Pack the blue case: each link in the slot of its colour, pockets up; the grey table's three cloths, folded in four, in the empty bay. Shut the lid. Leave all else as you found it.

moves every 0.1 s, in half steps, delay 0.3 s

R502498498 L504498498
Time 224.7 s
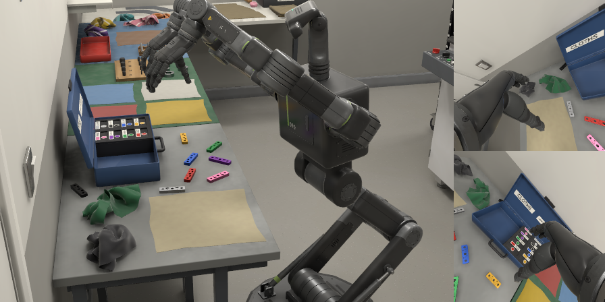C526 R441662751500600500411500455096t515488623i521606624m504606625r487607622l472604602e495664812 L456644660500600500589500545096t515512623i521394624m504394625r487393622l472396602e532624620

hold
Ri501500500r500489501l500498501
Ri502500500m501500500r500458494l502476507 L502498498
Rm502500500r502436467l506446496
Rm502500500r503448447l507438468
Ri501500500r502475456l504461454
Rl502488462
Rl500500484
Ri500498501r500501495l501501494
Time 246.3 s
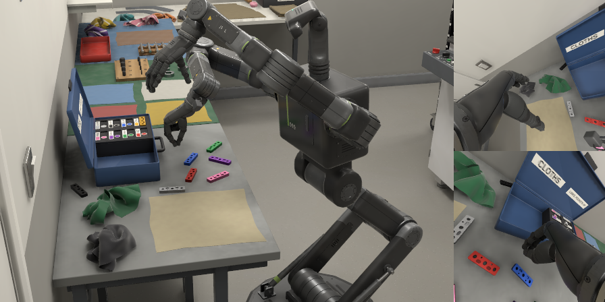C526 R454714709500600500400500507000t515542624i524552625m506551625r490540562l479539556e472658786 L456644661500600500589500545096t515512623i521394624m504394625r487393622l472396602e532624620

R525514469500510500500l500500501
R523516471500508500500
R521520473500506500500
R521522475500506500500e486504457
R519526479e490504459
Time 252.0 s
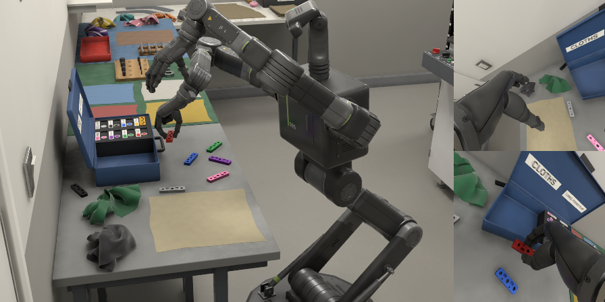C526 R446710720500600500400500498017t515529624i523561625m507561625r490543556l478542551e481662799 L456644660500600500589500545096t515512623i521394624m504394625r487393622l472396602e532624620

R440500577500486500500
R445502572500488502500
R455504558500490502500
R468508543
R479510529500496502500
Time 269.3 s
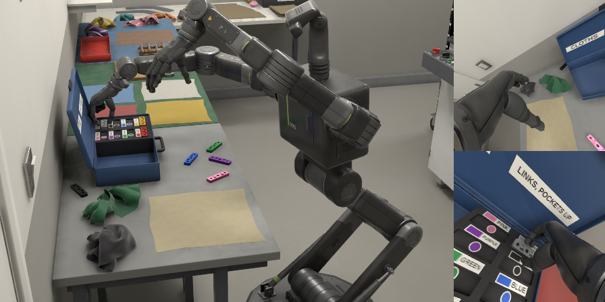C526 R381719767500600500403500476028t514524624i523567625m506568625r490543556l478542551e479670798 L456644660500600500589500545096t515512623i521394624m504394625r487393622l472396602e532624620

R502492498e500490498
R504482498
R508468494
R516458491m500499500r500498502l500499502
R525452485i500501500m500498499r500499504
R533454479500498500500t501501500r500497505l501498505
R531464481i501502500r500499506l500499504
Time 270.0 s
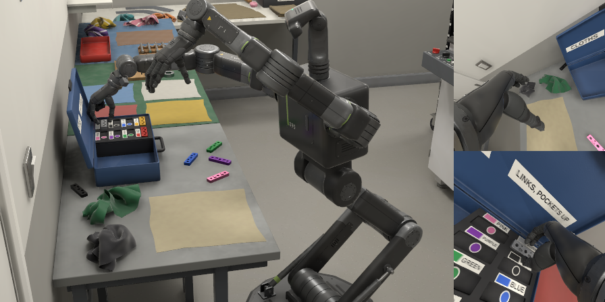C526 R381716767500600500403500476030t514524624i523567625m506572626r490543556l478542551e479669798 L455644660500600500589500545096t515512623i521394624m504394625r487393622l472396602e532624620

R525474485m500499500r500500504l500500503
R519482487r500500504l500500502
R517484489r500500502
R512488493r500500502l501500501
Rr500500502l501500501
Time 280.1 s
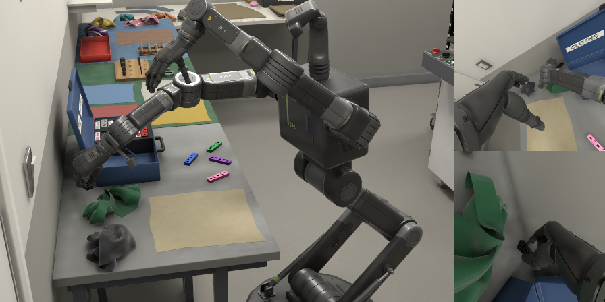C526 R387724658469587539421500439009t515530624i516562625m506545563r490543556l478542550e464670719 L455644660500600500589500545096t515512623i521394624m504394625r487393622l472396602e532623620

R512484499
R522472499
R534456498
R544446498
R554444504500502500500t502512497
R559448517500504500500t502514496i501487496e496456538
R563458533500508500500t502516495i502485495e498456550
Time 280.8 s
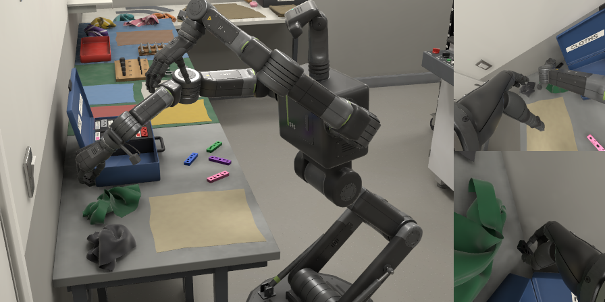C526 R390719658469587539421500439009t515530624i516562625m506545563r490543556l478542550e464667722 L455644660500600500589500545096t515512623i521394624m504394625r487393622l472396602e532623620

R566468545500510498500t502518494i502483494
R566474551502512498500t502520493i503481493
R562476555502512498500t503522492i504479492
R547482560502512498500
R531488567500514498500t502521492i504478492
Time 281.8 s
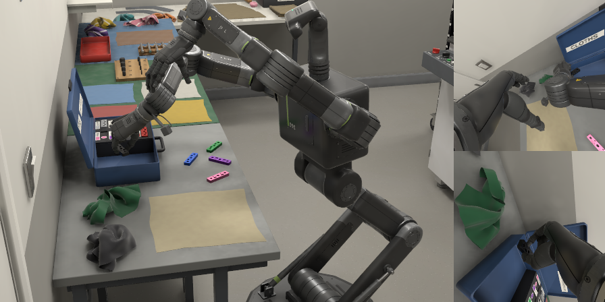C526 R414704680475587543413499451007t516532624i517563625m506545563r490543556l478542550e462653749 L455644660500600500589500545096t515512623i521394624m504394625r487393622l472396602e532624620

R490500584500512500500e513508563
R490500586500512500500e515510561
R490502586502512500500t501510497e517510559
R490502586502510500500e521510561
R490500586502512500500e521512557
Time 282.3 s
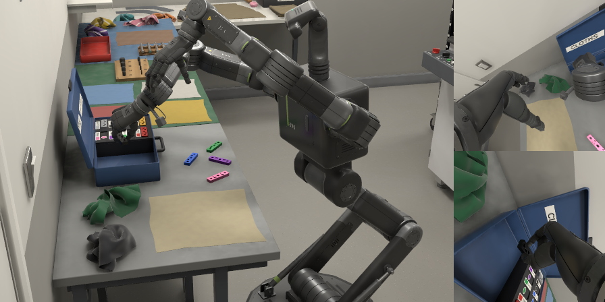C526 R410705702480587545408499460009t516530624i515563625m506545563r490543556l478542550e465654766 L455644660500600500589500545096t515512623i521394624m504394625r487393622l472396602e532624620

R488500586500512500500e524514555
R486502583500510500500e524514551
R482504583500508500500e526512549
R478502581500508500500
R478504581502506500500
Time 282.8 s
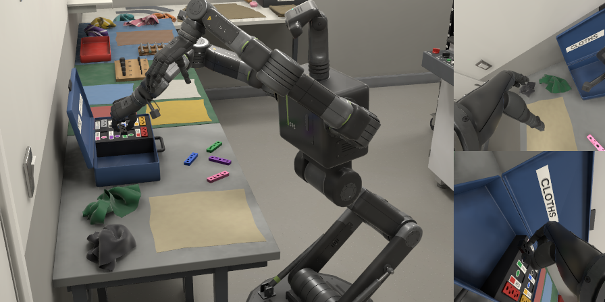C526 R407706724485587547405500470008t516530624i515563625m506545563r490543556l478542550e470657781 L455644660500600500589500545096t515512623i521394624m504394625r487393622l472396602e532624620

R476506581502506500500
R476506583500506502500
R476506581500506502500
R478508579
R479510571500504500500t500511497i502489496e521510523
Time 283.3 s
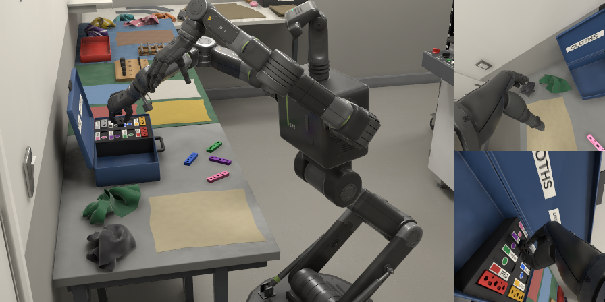C526 R401708745488587549403500476008t516530624i515563625m506545563r490543556l478542550e476660792 L455644660500600500589500545096t515512623i521394624m504394625r487393622l472396602e532624620

R483514555500504500500t500510498i502490497e513504515
R490516538
R497520518
R502520506
R502510500
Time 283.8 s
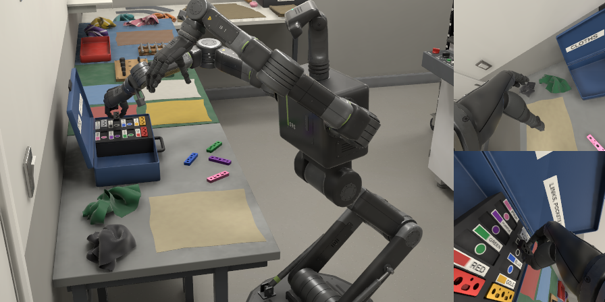C526 R394712764490587549402500480008t515530624i516562625m506545563r490543556l478542550e481664799 L455644660500600500589500545096t515512623i521394624m504394625r487393622l472396602e532624620

hold
hold
hold
R502500498502502500500
R502504498504504502500
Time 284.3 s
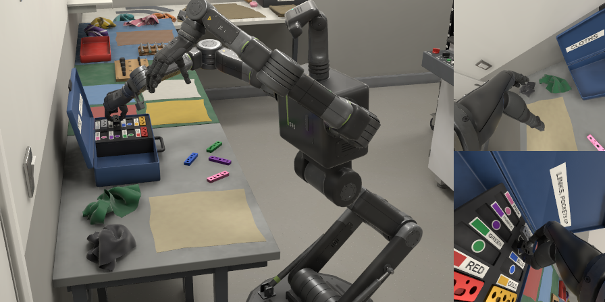C526 R393716767490587549402500480008t515530624i516563625m506545563r490543556l478542550e481665800 L455644660500600500589500545096t515512623i521394624m504394625r487393622l472396602e532624620

R502506496506504502500
R504506496504504500500
R504506496504504500500
R502506498
R502506500
R502504500
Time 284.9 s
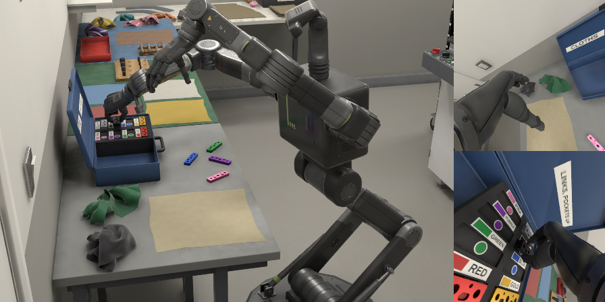C526 R393717767491585552401500483008t515530624i516563625m506545563r490543556l478542550e480665799 L455644660500600500589500545096t515512623i521394624m504394625r487393622l472396602e532624620

hold
hold
hold
Rt501505499i501495499
Rt501500500i501500500
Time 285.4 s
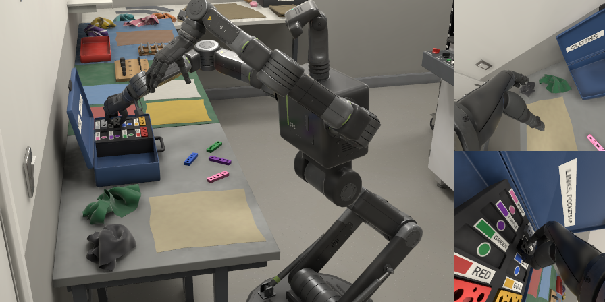C526 R393719767491585553401500484008t515530624i516563625m506545563r490543556l478542550e479665798 L456644660500600500589500545096t515512623i521394624m504394625r487393622l472396602e532624620

Rt500499500i500501500
Rt500499500i500502500
Rt500498500i500503500
Rt500497500i500504500
Rt500496500i500505500
Ri500505500
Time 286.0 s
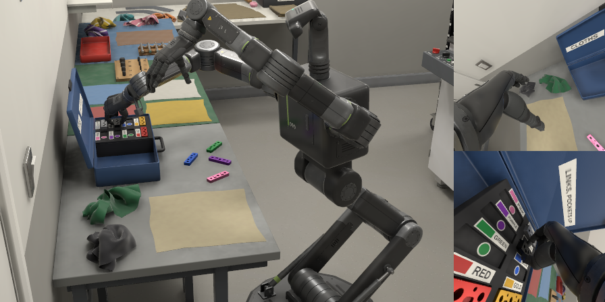C526 R393719767491584553401500484011t515528625i516564625m506545563r490543556l478542550e479665798 L456644660500600500589500545096t515512623i521394624m504394625r487393622l472396602e532624620

Rt501497500i500505501
hold
hold
hold
Rt500501500
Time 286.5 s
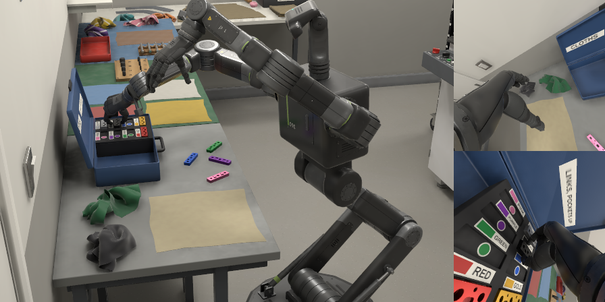C526 R393719767491584553401500484017t515524625i516568625m506545563r490543556l478542550e479665798 L455644660500600500589500545096t515512623i521394624m504394625r487393622l472396602e532624620

hold
Ri500501500
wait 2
R504490498
R504480494t500501499
R501468484496498500500i500499500m500499502r500499502l500499501
R499466474492498500500t500499500m500499506r500498503l500499503
R498468466488496499500t500499500r500498507l501498506
R498476462484496497500i499500500m500500506r500500505l500499504
R498482466486496497500m500500506r500499503
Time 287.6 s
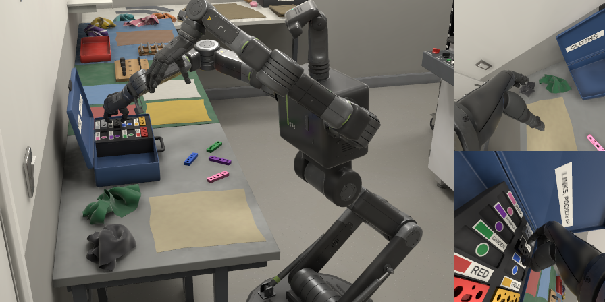C526 R393716765491585552401500484017t515525624i516570625m506545563r490543556l478542551e479665798 L455644660500600500589500545096t515512623i521394624m504394625r487393622l472396602e532624620

R499488476490498498500r500500502l500500502
R501494486494498500500r500500502
Rm500500502r500500502
R504498500r500500502l501500502
hold
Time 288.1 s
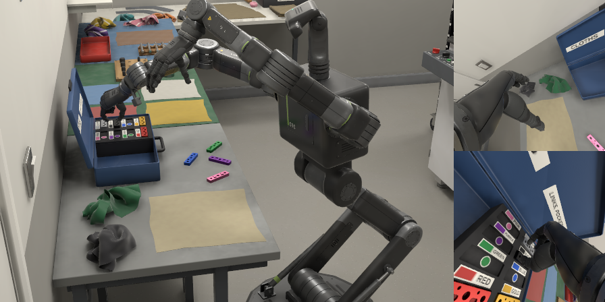C526 R392712757492590542402500481017t515524624i515569625m506544573r490541563l478540556e478663796 L455644660500600500589500545096t515512623i521394624m504394625r487393622l472396602e532624620

Rr500499501
Rr500499501l500499501
hold
R500500498
R496508496
R492516494
R488520491502500500500
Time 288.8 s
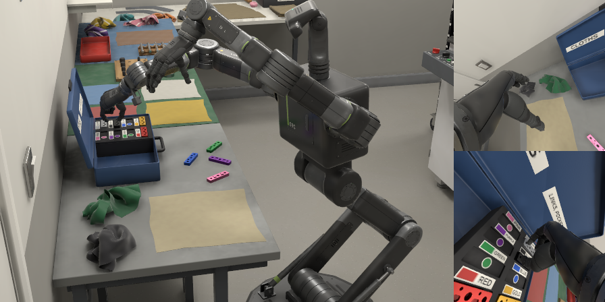C526 R392712757492591541402500480017t515524624i515569625m507543574r490540566l478539560e478663796 L455644660500600500589500545096t515512623i521394624m504394625r487393622l472396602e532624620

R490522494e491498488
R496524498
R500516502
R504508502
hold
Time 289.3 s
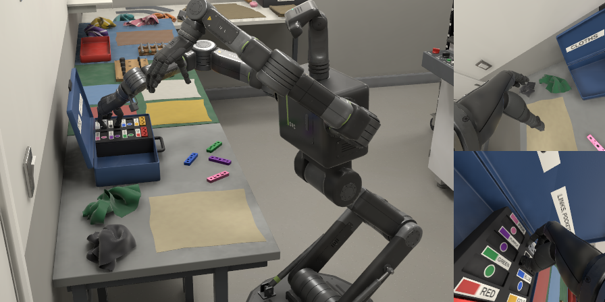C526 R390717755492590542402500480017t515524624i515569625m507543574r490540566l478539560e476664793 L455644660500600500589500545096t515512623i521394624m504394625r487393622l472396602e532624620

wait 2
R502498500
R502498504
R502498506
R502498506
R502498504
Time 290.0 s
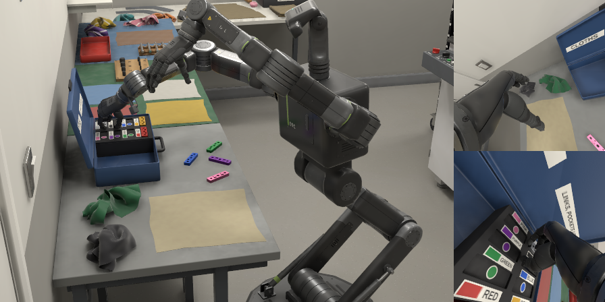C526 R390719756492590542402500480017t515524624i515569625m507543574r490540566l478539560e476664793 L455644660500600500589500545096t515512623i521394624m504394625r487393622l472396602e532623620

R502498504
Rt500500501
hold
Rt500501501
hold
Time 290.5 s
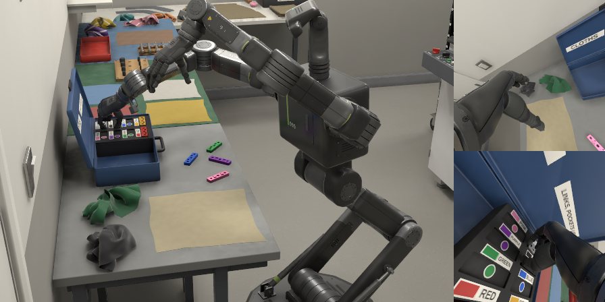C526 R389719757492590542402500480017t515524624i515569625m507543574r490540566l478539560e476664794 L455644660500600500589500545096t515512623i521394624m504394625r487393622l472396602e532623620

hold
R502492498
R504484496
R512470493494500500500
R527460489488500499500t500499499
R547452488480500497500
R561452487476500495500
R561454487474500495500
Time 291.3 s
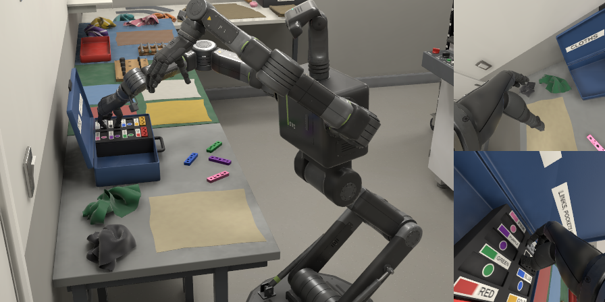C526 R390717757492591541402500480016t515525625i515569625m507543574r490540566l478539560e477664794 L455644660500600500589500545096t515512623i521394624m504394625r487393622l472396602e532623620

R555462488476500497500
R540472492482500497500
R528480493488500497500
R514488495494500498500
R508494498
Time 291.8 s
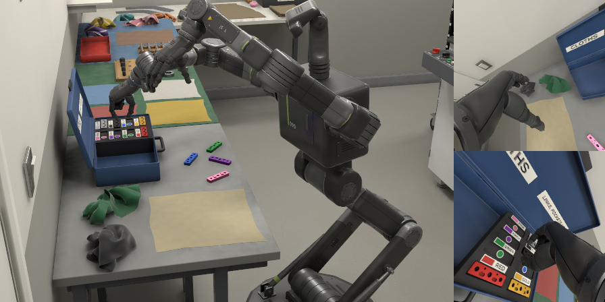C526 R403706753495597522402499480017t515524624i515569625m507543574r490540566l478539560e485665804 L456644660500600500589500545096t515512623i521394624m504394625r487393622l472396602e532623620

hold
hold
hold
R502492498 L506492498e494504504
R502480498e500498500 L506480500e486508503
R504462498e500490500 L506464500e482502507
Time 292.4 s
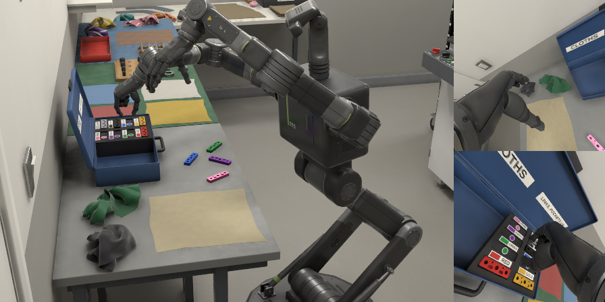C526 R407704753496598517402500480017t515524624i515569625m507543574r490540566l478539560e487665806 L455644660500600500589500545096t515512623i521394624m504394625r487393622l472396602e532623620

R504448500e502478498 L506450500500500502500e483490511
R504440500500500502500e500474496 L506442500e485484517
R502440500e498472496 L504442500e487480521
R502450498500500500500e498472496 L502450498e491478520
R502458498e498472496 L502462498e493478514
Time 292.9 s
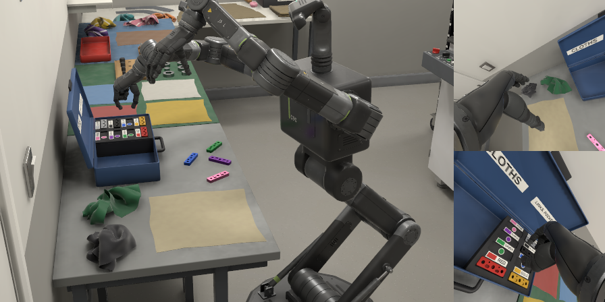C526 R407696753496598517402499480017t515524624i515569625m507543574r490540566l478539560e487663805 L456636661499600500589500545096t515512623i521394624m504394625r487393622l472396602e530623621

R502462498e500476496 L502464496e493478512
R502462498e500474496 L502462498e493478512
R502458498e500474496 L502458500500500500500e491476516
R502456500e498474494 L502458498e489478516
R502462500e498476494 L502464498e487482513
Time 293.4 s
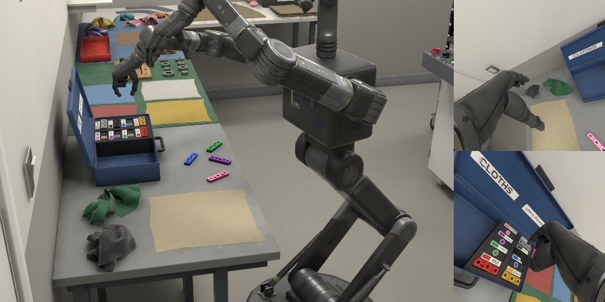C526 R407684753496599517402499480017t515524624i515569625m507543574r490540566l478539560e486656804 L456625660500600500589500545096t515512623i521394624m504394625r487393622l472396602e528618624

R502474498e498486494 L502476498e487494511
R502490496e498502494 Le487506511
L502498498
hold
R504494500500500500500 L504496498500500500500
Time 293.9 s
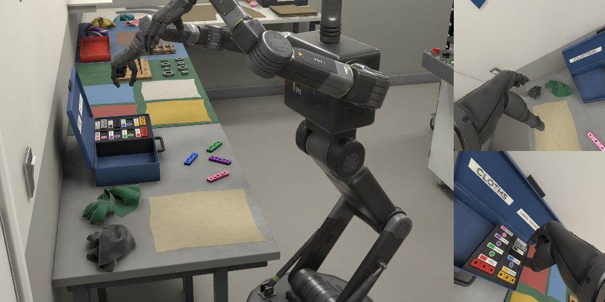C526 R406676752496599517402499480017t515524624i515569625m507543574r490540566l478539560e486650803 L456617660500600500589500545096t515512623i521394624m504394625r487393622l472396602e525613626

hold
hold
B499502493
B498507478
B496514461
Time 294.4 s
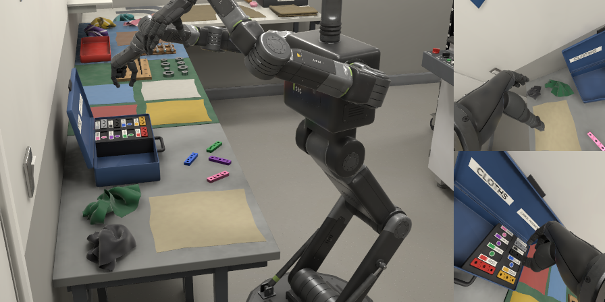C526 R406677753496599517402500480017t515524624i515569625m507543574r490540566l478539560e486651802 L455617660500600500589500545096t515512623i521394624m504394625r487393622l472396602e524615627

B494519448
B494521441
B494521441
B495518449
B496513463
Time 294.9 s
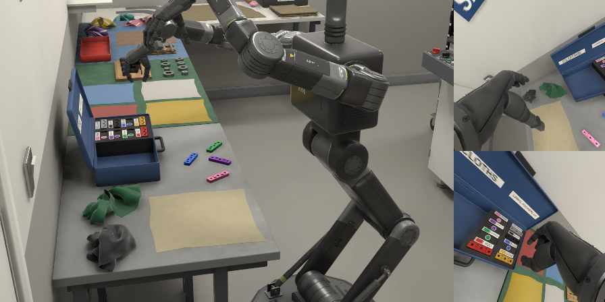C526 R419677769499598517400500493017t515524624i515569625m507543574r490540566l478539560e501651807 L456617671500600500594500533096t515512623i521394624m504394625r487393622l472396602e521614628

B498506481
hold
hold
hold
R504494494
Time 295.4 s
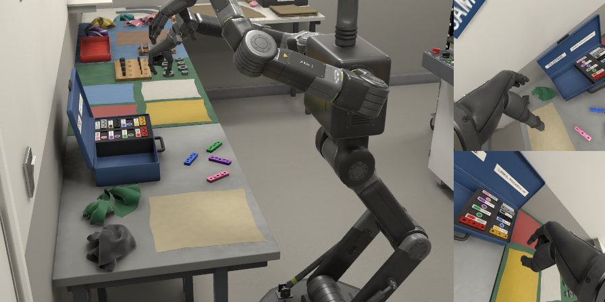C526 R436676784501599517400499507017t515524624i515569625m507543574r490540566l478539560e525651811 L458617682500600500598500520096t515512623i521394624m504394625r487393622l472396602e515614632

hold
hold
hold
hold
hold
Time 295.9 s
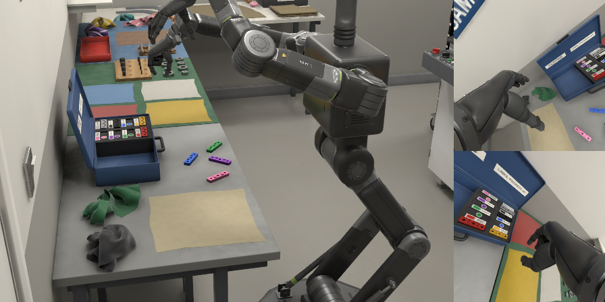C526 R435676784501599517400500507017t515524624i515569625m507543574r490540566l478539560e525651812 L458617682500600500598500520096t515512623i521394624m504394625r487393622l472396602e515614632

hold
hold
Rt500498501i500503501m500500502
Rt500489502i501513502m499500513
Rt500476502i504524502m498515536
Rt501472500i508530499m497542547
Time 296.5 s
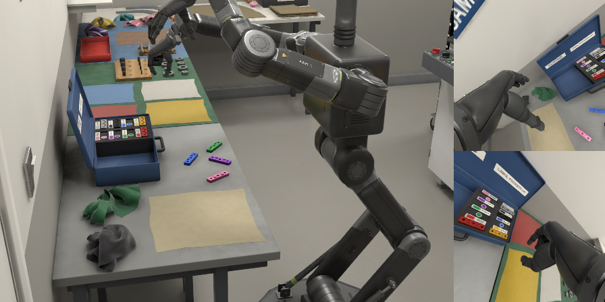C526 R435677785501599517400500507017t515524624i515569625m507543574r490540566l478539560e525651812 L458617683500600500598500520096t515512623i521394624m504394625r487393622l472396602e515614632

Rt500474497i507523497m499556535
Ri505513497m502548515
hold
Rm502511499
Rm500504500
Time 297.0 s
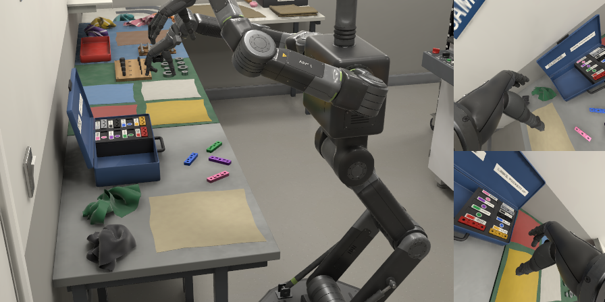C526 R435677785501599517400500507079t515495625i522600626m504579624r490540566l478539560e525651812 L458617682500600500598500520096t515512623i521394624m504394625r487393622l472396602e515614632

R504498496t500507501i500497501m500496500
R509506486500502500500t500513501i500491500m500489500
R515516473498504500500t500515501i500489500m500488500
R520526459496506502500t500512500i500490499m500488500
R526532447496506502500t500512500i500490500m500488500
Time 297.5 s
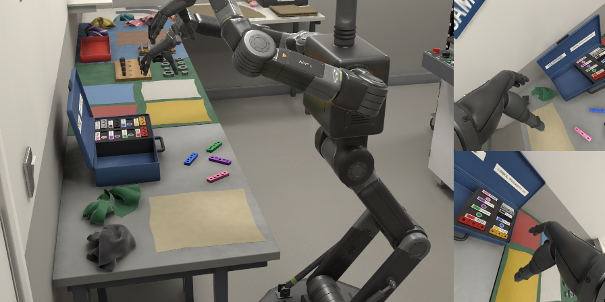C526 R435677784501599517400500507096t515489623i523604625m506605625r490540566l478539560e525651812 L458617682500600500598500520096t515512623i521394624m504394625r487393622l472396602e515614632

R531540435496508502500t500514500i500487500m500488500
R535548426494508500500t500513500i500487500m500488500
R538550422494510500500t500505500i500488500m500489500
R538550420494510502500t500502500i500495500m500495500
R538550420494510502500t500502500i500496500m500496500
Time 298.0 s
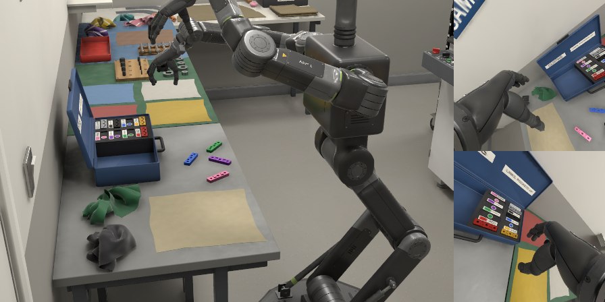C526 R440684774501599514401499512060t515511624i523586625m506585625r490540566l478539560e525653811 L458617682500600500598500520096t515512623i521394624m504394625r487393622l472396602e515614632

R538552422494510502500t500499500i501500500m500499500
R538552422494510502500t500506499i500496499m500496499r500500499l501501499e475528475
R538550422494510500500t500502500i500499500m500499500r500501500l501500500e473528473
R538550422494508500500t500506500i500497500m500497500r500500499
R538552422494508502500t500499501i500501501m500501501r500500501
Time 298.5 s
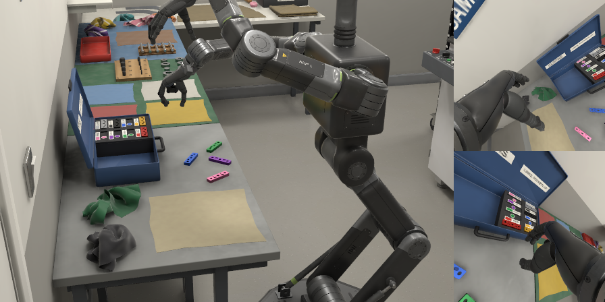C526 R450698754501600509402499521042t515518624i523575625m506575625r490540566l478539560e521660807 L458617682500600500598500520096t515512623i521394624m504394625r487393622l472396602e515614632

R538552422494510502500t500499500i500501500m500501500
R537550426494510502500
R531550437496508500500
R524550453498506500500
R515546471
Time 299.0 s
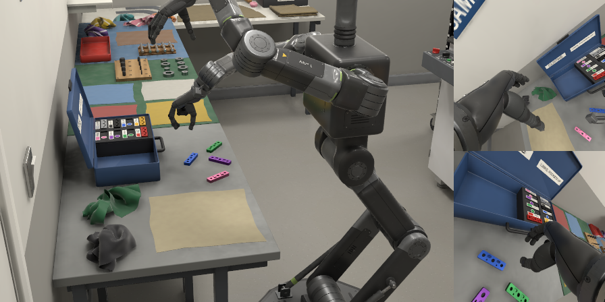C526 R459712734500600503404499529038t515521625i524573626m506573625r490540566l479539560e514669798 L458617682500600500598500520096t515512623i521394624m504394625r487393622l472396602e515614632

R509540484e500516492
R504532494498500500500e502508498
R502524498e504506500
R502512500
hold
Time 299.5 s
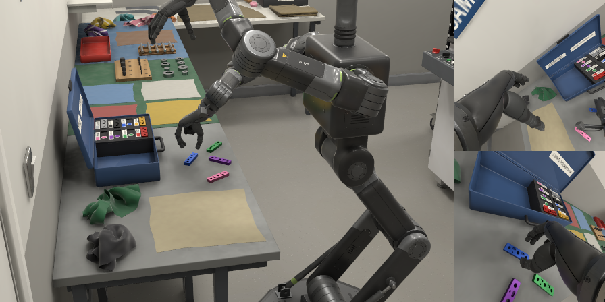C526 R464724724500600501406500533039t515520624i524574625m506574625r490540566l479539560e512678791 L458617682500600500598500520096t515512623i521394624m504394625r487393622l472396602e515614632

hold
R502506498
R502516496
R504526496
R504528496502500502500
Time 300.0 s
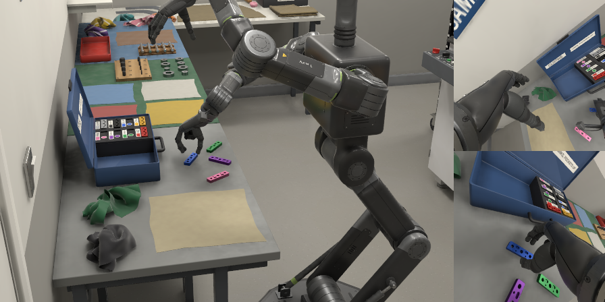C526 R464728724500600500406500533039t515520624i524574625m506574625r490540566l479539560e512679791 L458617682500600500598500520096t515512623i521394624m504394625r487393622l472396602e515614632

R504522496
R502514496
hold
hold
hold
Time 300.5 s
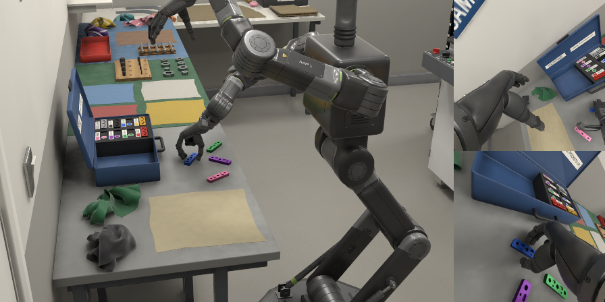C526 R465734723499600500406499533039t515520624i524574625m506574625r490540566l479539560e513682790 L458617682500600500598500520096t515512623i521394624m504394625r487393622l472396602e515614632

Rt500505500i500496500m500495500
hold
Ri500496500
R502500500t500504500i500496500m500495500
Rt500504500i500496500m500495500
Rt500504500i500496500m500495500
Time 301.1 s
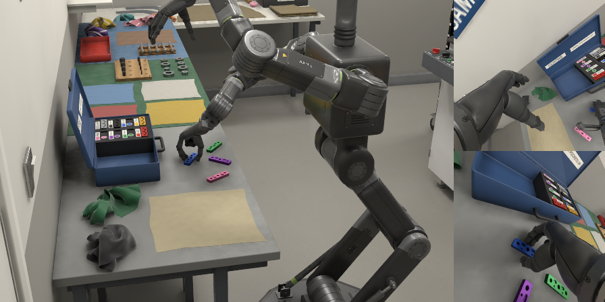C526 R465734723500600500406500533032t515523624i524570625m506570625r490540566l479539560e513682790 L458617682500600500598500520096t515512623i521394624m504394625r487393622l472396602e515614632

Rt500505500i500496500m500495500
Rt500505500i500496500m500495500
Rt500505500i500496500m500495500
Rt500501500i500496500m500499500
Ri500496500
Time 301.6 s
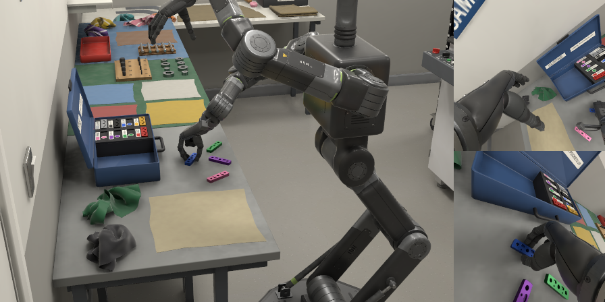C526 R465734723500600500406500533022t515526625i524565625m506563625r490540566l479539560e513682790 L458617682500600500598500520096t515512623i521394624m504394625r487393622l472396602e515614632

Rt500503499i500499500m500499499
Rt501510498i500498499m500495498r500500499l500500499
Rt501517496i499495498m500493497r500500497l500500498
Rt502521494i499493497m500491496l501500497
Rr500500497
Ri499492497r500500497l501501497
Rr500500497
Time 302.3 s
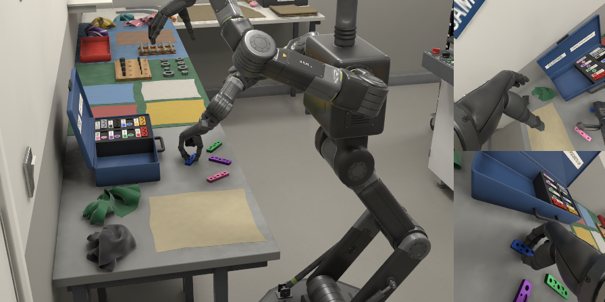C526 R465734723500600500406500533018t515528625i524561625m506561625r490540565l479539558e513682790 L458617682500600500598500520096t515512623i521394624m504394625r487393622l472396602e515614632

Rr500500497l500500498
Rr500500497l500500498
hold
R502498498r500501497l500501498
R502492498
R500482500
R496468502500498500500r500501499l500501499
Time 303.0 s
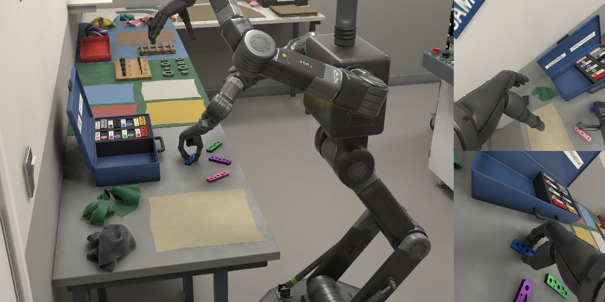C526 R465734723500600500406500533017t515529624i524561625m507561625r490540559l479540553e513682790 L458617682500600500598500520096t515512623i521394624m504394625r487393622l472396602e515614632

R490456508500496500500
R477446517500492500500
R463440528500486500500r499501499l500501499e501456528
R450438538500482500500e504448534
R440436545500480500500
